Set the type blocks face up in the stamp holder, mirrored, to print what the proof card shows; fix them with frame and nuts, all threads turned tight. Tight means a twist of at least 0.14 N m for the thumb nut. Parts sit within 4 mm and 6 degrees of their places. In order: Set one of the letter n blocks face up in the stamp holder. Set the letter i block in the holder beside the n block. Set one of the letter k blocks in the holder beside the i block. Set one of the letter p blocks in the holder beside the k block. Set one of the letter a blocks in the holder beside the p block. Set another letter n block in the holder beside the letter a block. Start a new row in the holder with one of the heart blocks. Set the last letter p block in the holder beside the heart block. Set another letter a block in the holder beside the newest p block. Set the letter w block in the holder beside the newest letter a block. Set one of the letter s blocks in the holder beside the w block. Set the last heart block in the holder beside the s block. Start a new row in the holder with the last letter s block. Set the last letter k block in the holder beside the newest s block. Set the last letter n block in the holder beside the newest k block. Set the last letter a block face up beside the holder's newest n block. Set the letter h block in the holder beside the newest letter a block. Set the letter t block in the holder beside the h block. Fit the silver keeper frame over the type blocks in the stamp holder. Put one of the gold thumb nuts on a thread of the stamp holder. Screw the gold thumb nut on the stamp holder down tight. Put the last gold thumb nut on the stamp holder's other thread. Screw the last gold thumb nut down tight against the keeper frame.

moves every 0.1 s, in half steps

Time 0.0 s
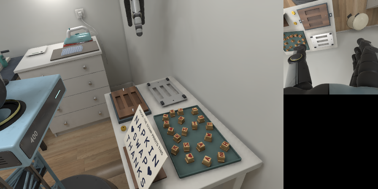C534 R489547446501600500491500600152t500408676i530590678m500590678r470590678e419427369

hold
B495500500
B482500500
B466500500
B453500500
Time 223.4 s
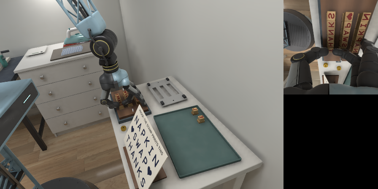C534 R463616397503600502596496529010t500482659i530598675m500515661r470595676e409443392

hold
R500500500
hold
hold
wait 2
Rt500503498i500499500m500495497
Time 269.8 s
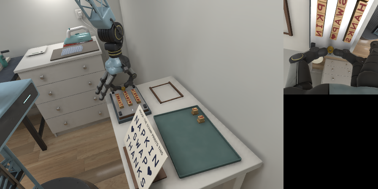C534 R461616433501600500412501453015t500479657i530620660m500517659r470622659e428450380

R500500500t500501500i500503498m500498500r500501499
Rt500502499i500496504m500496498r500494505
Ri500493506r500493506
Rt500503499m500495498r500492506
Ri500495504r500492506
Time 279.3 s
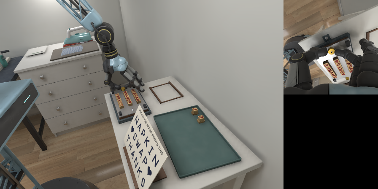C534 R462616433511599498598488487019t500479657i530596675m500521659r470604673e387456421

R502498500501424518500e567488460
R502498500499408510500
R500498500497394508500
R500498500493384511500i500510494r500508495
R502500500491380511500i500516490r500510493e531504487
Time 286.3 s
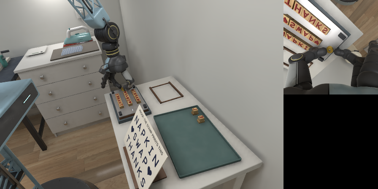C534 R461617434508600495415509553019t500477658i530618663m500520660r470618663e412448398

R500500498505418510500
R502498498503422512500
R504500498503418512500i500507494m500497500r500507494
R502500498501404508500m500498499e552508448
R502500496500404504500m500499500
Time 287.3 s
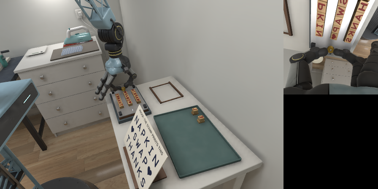C534 R461617433500600500412501453015t500480657i530621660m500518660r470622660e429450380

Rt500502499i500492506m500494498r500492506
R500500500500500500500t500503499i500492506r500492506
Rt500504498i500492505m500492497r500492506
Ri500492505r500492505
Ri500492505r500492505
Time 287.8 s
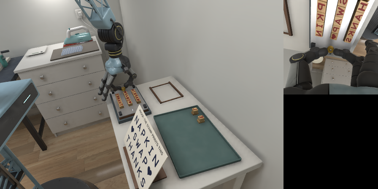C534 R461617433500600500412501453014t500480658i530608669m500517660r470610668e429450380

Ri500492505r500492505
Ri500492505r500492505
R500500500500530500500i500492504r500493503
R500500500500574500500
R498500502500596498500e458492546
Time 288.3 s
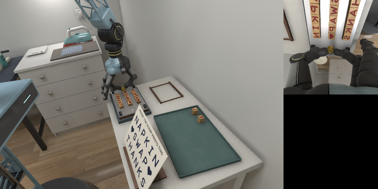C534 R461617433501600501406501466014t500480658i530598675m500517660r470599675e427449382

R498502502499592492500i500498501r500497502
R496502502497584488500
R496502502495582488500
R496502502495586490500
R498502502493590493500e443512567
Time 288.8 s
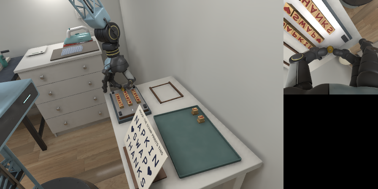C534 R461617434507600497411508544014t500479658i530595676m500516659r470595676e413448396

R498504502494602495500
R498504502494614499500
R498502502498622500500e472522548
R498504500500624500500
R496502500504624500500
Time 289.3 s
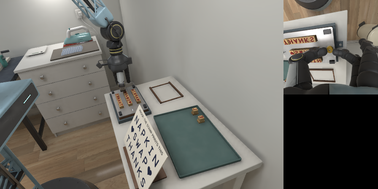C534 R462616434501599489498511599014t500478658i530595676m500515659r470595677e404453409

R496502500508622499500
R496504500512622495500e481500514
R496504500513622491500
R494504500507618491500
R496504500503612494500e457512534
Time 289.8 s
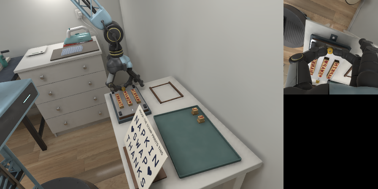C534 R462616434499600500582501557014t500478658i530595676m500516659r470595677e399453413

R494504500499598492500
R492506503499580484500
R492506503498566478500
R492508501496558476500m500493497e412528555
R492508501497542482500t500501500m500496499
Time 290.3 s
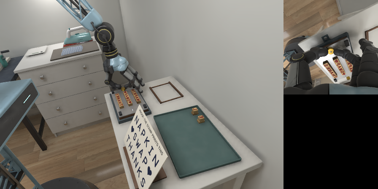C534 R462616434512599498598488484015t500480657i530595676m500518660r470595677e382457424

R494506500t500499501m500499500
hold
Rt500497500m500499499
Rt500497500m500500499
hold
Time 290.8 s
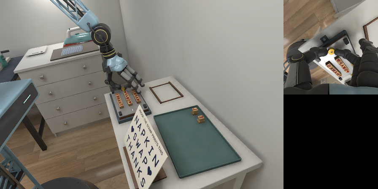C534 R462616434517598495594482471017t500479657i530595676m500520660r470595677e378459427

R498504498500482506500
R500502498501458516500m500499500
R502500498502442524500
R504500500502436526500m500498501
R500498500502422520500
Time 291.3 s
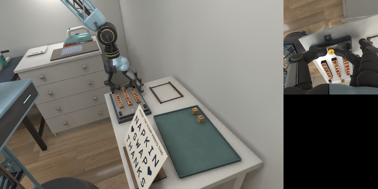C534 R462617434505600499600495505019t500478657i530595676m500520660r470595677e391455418

R500498500501406510500e555484459
R500498500498392506500
R500498502493382509500
R502500500489378511500i500502499m500501500r500502499e529506490
R500500500487378509500t500500501i500521487m500499500r500521488
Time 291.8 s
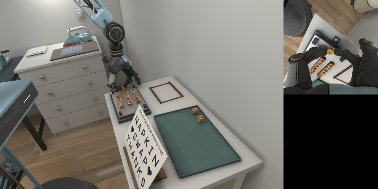C534 R462617434497600494552506585019t500477657i530595676m500519660r470595677e403453411

R498500500490378503500i500529481m500496500r500529480
R500500500494378499500t500502500i500523484m500497499r500523484
R500500500498406498500t500504498i500506496m500496497r500506495
R498500500500454500500i500495504m500497498r500495504
R500500502t500504499m500497499
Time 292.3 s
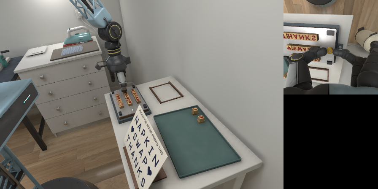C534 R461617434504599489469512594015t500477658i530619662m500515658r470619662e405451407

R500500502500502500500t500505498i500492506m500497499r500492506
Ri500492505m500496498r500492505
R502502502500532500500t500505498i500492505m500495498r500492505e491508515
R502502504502576500500t500506498i500492505r500492505
R502502502504608500500i500492505m500494498r500492505
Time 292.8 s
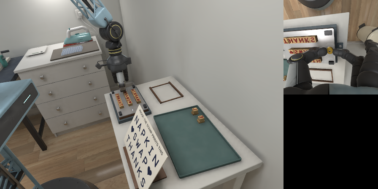C534 R461617434501599488491512599014t500478658i530607669m500515659r470607670e404453409

R502502502508622499500i500492504r500492504e490508519
R500502500508596499500t500502499i500499500m500497499r500499500
R498502500504550500500t500499500i500505497m500500499r500505497
hold
Rt500498500m500501500
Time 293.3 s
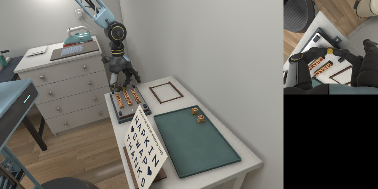C534 R462617434496600494551507586015t500478658i530605671m500516659r470605671e403454411

Rt500498500
R500500500t500501500i500508495m500502502r500508495
Rt500506500i500518487m500501501r500518487
R500498500t500503499i500515489m500498500r500515489
Rt500504498i500504497m500495498r500504497
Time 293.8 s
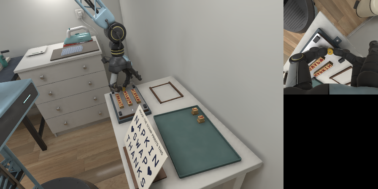C534 R461617434496600494551507585015t500479658i530621660m500517660r470621660e403454411

Ri500494505r500497502
Rt500504498i500492506m500495498r500494505
Rt500505498i500492506m500494498r500492506
Rt500504498i500492505m500496498r500492506
Rt500503499i500492505m500497499
